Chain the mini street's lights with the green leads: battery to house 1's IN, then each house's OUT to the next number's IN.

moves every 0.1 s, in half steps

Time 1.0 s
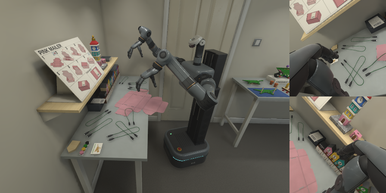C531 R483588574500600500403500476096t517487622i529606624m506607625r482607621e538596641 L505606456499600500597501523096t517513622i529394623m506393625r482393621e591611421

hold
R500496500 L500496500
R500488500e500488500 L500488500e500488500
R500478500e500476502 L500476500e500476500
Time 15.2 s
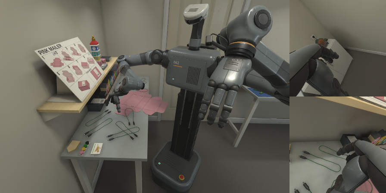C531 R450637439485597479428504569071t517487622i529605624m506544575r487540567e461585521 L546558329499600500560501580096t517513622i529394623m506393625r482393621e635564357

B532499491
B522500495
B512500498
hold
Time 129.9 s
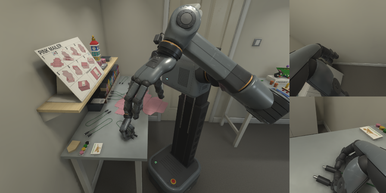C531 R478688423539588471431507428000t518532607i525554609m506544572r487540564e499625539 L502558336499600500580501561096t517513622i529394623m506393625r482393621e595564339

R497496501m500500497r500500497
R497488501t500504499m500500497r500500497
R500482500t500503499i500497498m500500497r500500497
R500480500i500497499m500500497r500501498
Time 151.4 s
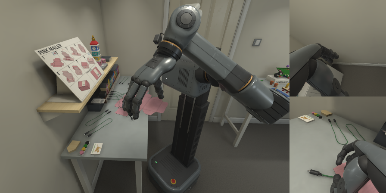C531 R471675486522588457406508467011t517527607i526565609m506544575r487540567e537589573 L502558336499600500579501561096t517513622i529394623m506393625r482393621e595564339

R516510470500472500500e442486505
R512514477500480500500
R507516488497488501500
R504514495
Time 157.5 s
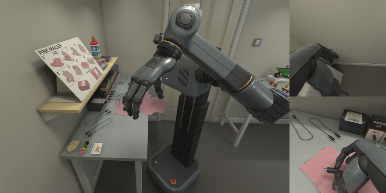C531 R463678509499589453401507515000t516534608i525555610m506545563r486542557e561598564 L502558336499600500580501561096t517513622i529394623m506393625r482393621e595564339

R480500576503538499500i499488493e539516472
R478500575503538499500e530518473
R477500575502538501500t502510495i499490494e527524470
R477498575502538501500t502509496r500501499e524528467
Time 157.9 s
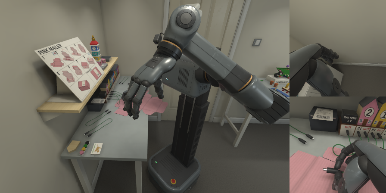C531 R458678526487589456410507542000t516534608i525555610m506545563r486543557e568601558 L502558336499600500580501561096t517513622i529394623m506393625r482393621e595564339

R478498575503540499500t502508496i499492495e517530468
R479498574503538499500t502509496i499491494e509530471
R478500575502538501500t502511495i499490493e502532473
R477500575502538501500i499489493
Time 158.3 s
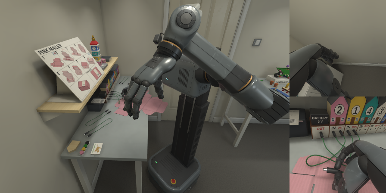C531 R453678542476589462425507566000t516534608i525555610m506545563r486543556e570607552 L502558336499600500580501561096t517513622i529394623m506393625r482393621e595564339

R477500575503538499500t503512494
R477498575503538499500
R477498575503540499500
R477498575503540499500e471532486
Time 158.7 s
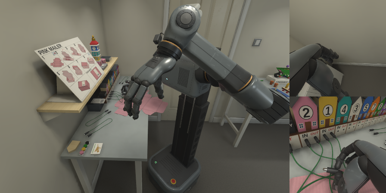C531 R448678559467590471447508585000t516534608i525555610m506545563r486543556e567615548 L502558336499600500580501561096t517513622i529394623m506393625r482393621e595564339

R477500573503538499500t502511495e467528491
R477498575503538499500t502512494i499488492e462530493
R475498574503538499500e457530494
R475498574503538499500t502511495i499489493e452528496
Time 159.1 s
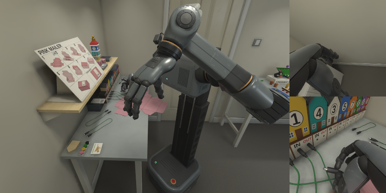C531 R443678575461591482473507596000t515534608i525554610m506545563r486543556e559621546 L502558336499600500580501561096t517513622i529394623m506393625r482393621e595564339

R475498574501538498500t503510496i499491494e449524499
R475498574501538498500t504511495i499491494e444522501
R475498574503538499500t504512494i499490493e439518502
R476500572503538499500e436514503
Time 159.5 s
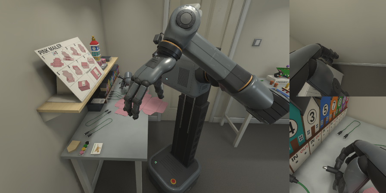C531 R438678590459591492497507600000t515534608i525553609m506545563r486543556e547626547 L502558336499600500580501561096t517513622i529394623m506393625r482393621e595564339

R474502565501536498500e434510504
R473504556501530498500
R471508540502520501500
R471514523502512501500
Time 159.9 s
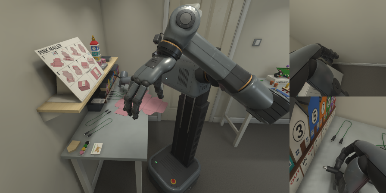C531 R432679603459591501520507598000t515534608i525553609m506545563r486543556e533627547 L502558336499600500580501561096t517513622i529394623m506393625r482393621e595564339

R477514508
R484510502t504508496i499493495
R494506500t504506497i500495497
hold
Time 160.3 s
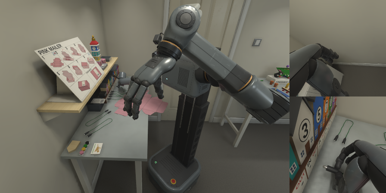C531 R429681604459591502521507597000t516534608i525554609m506545563r486543556e528628547 L502558336499600500579501561096t517513622i529394623m506393625r482393621e595564339

hold
hold
hold
hold
R496500500500494500500
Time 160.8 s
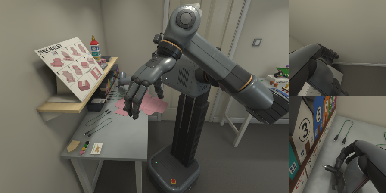C531 R429681604459591502521507597000t516534608i525554609m506545563r486543556e528628547 L502558336499600500580501561096t517513622i529394623m506393625r482393621e595564339

R488502502500486500500
R481502503500478500500
R477502504500474500500
R479502504500480500500
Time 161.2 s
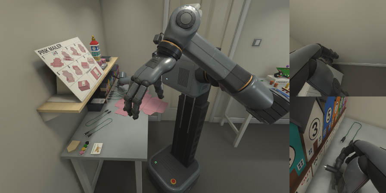C531 R425682604459591497507507600000t516534608i525554609m506545563r486543556e528626549 L502558336499600500580501561096t517513622i529394623m506393625r482393621e595564339

R482502501500488500500
R485500500
R487500499
R489500500
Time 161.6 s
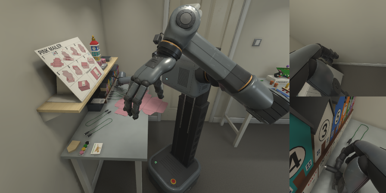C531 R422682604460591495502507600000t516534608i525554609m506545563r486543556e525625550 L502558336499600500580501561096t517513622i529394623m506393625r482393621e595564339

hold
R496498500t502507497
Rt503508496i500493497
Rt503509496i500492496
